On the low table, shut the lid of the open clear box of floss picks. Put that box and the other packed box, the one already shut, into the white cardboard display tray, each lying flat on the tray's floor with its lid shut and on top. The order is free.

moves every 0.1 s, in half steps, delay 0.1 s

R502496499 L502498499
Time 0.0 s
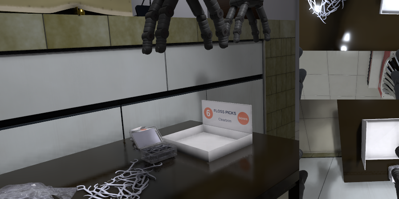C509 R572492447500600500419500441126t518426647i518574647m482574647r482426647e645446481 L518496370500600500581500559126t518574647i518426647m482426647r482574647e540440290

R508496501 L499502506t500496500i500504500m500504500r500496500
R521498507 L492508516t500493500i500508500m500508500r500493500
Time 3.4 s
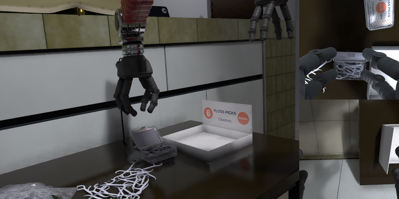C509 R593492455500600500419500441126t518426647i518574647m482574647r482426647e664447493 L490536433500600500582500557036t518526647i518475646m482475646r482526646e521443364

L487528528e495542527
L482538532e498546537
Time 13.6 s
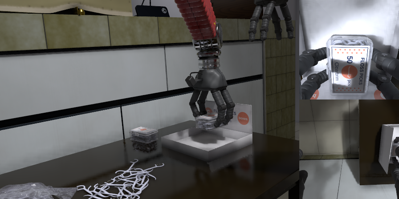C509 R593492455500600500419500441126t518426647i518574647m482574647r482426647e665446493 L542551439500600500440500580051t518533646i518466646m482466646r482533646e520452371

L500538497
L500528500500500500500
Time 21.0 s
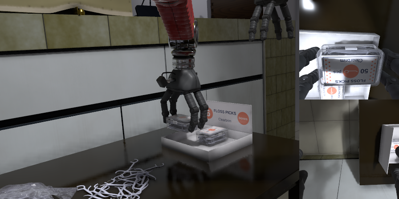C509 R593492455500600500419500441126t518426647i518574647m482574647r482426647e665446493 L523547429494600507439491579082t518550647i518452647m482452647r482549647e515459348

L515496486
L506498495499502498500
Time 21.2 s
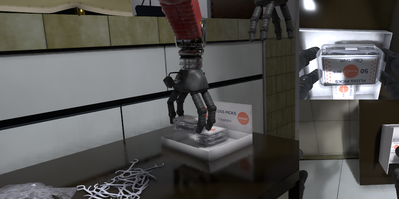C509 R593492455500600500419500441126t518426647i518574647m482574647r482426647e665446493 L525547428494600508440490579082t518550647i518452647m482452647r482549647e515459347

L502498499
hold
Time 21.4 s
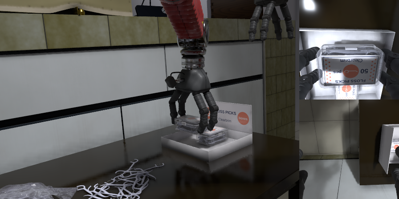C509 R593492455500600500419500441126t518426647i518574647m482574647r482426647e665446493 L526547427495600507440491580082t518550647i518452647m482452647r482549647e515459347

L500498500
L500506500
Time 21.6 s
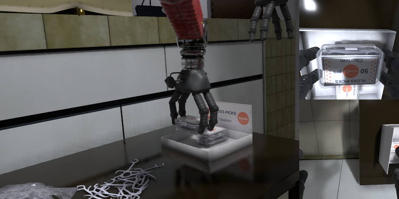C509 R593492455500600500419500441126t518426647i518574647m482574647r482426647e665446493 L526547427495600507440491580082t518550647i518452647m482452647r482549647e515459347

L499516498
L500530497
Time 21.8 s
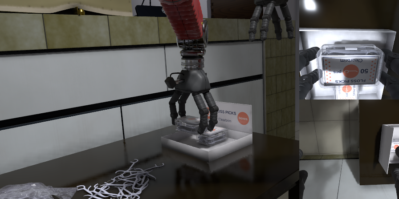C509 R593492455500600500419500441126t518426647i518574647m482574647r482426647e665446493 L526548427495600507440491580082t518550647i518452647m482452647r482549647e515459348

L500538497
L500538497e501504517
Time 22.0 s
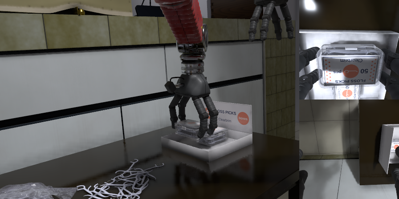C509 R593492455500600500419500441126t518426647i518574647m482574647r482426647e665446493 L526551427495600507440491580082t518550647i518452647m482452647r482549647e515460348

L500528500e501498517
L501518502e501500514
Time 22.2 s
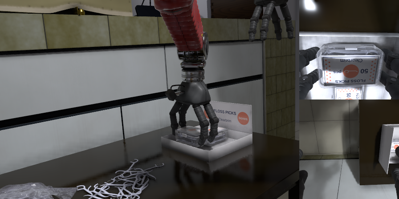C509 R593492455500600500419500441126t518426647i518574647m482574647r482426647e665446493 L526557427495600507440491580082t518550647i518452647m482452647r482549647e515461351

L502514499t500494500i500512499m500513499r500485499
L500506497t500498500i500504500m500504500r500495500
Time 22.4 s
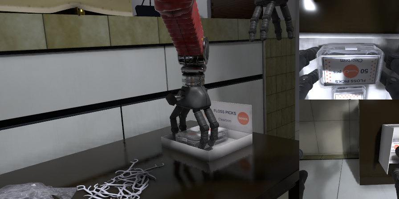C509 R593492455500600500419500441126t518426647i518574647m482574647r482426647e665446493 L526559427495600507440491580082t518550647i518452647m482452647r482549647e515461352

Lt500501500i500499500m500499500r500501500
hold
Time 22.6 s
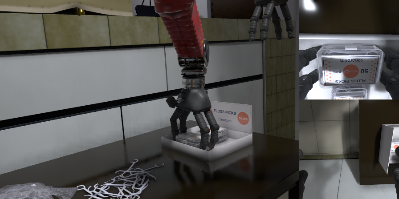C509 R593492455500600500419500441126t518426647i518574647m482574647r482426647e665446493 L526559427495600507440491580083t518551647i518452647m482451647r482550646e515461352

Lt500501500i500499500m500499500r500501500
Lt500501500
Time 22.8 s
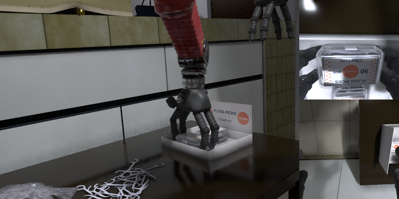C509 R593492455500600500419500441126t518426647i518574647m482574647r482426647e665446493 L526559427495600507440491580086t518552647i518450647m482450647r482552646e515461352

Lt500503500i500497500m500497500r500503500
Lt500506500i500493500m500493500r500507500
Lt500506500i500492500m500492500r500507500
hold
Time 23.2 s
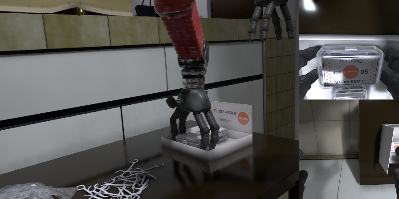C509 R593492455500600500419500441126t518426647i518574647m482574647r482426647e665446493 L526559427495600507440491580094t518556647i518446647m482446647r482556647e515461352

Lr500502500
L500496500
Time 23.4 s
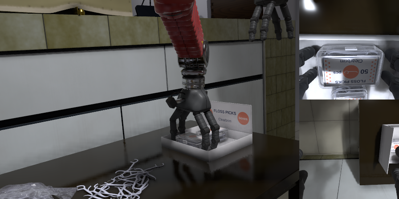C509 R593492455500600500419500441126t518426647i518574647m482574647r482426647e665446493 L526559427495600507440491580100t518558647i518442647m482442647r482559647e515461352

hold
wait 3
L502484499
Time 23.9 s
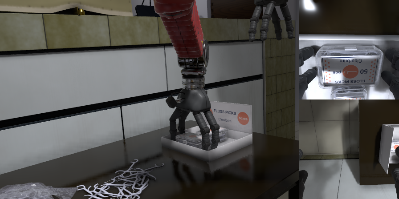C509 R593492455500600500419500441126t518426647i518574647m482574647r482426647e665446493 L526559427495600507440491580100t518558647i518442647m482442647r482559647e515461352

L502468499
L502444499
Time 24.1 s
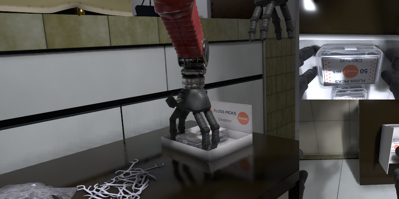C509 R593492455500600500419500441126t518426647i518574647m482574647r482426647e665446493 L526558427495600507440491580101t518558647i518442647m482442647r482559647e515460351

L500428500
L500412500
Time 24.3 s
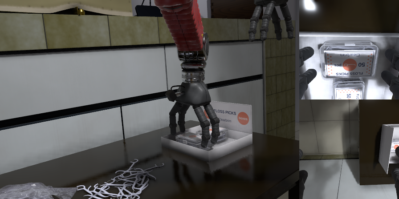C509 R593492455500600500419500441126t518426647i518574647m482574647r482426647e665446493 L526551427495600507441491580101t518558647i518442647m482442647r482559647e515457349

L502402499e504470476
L500394497e507470474
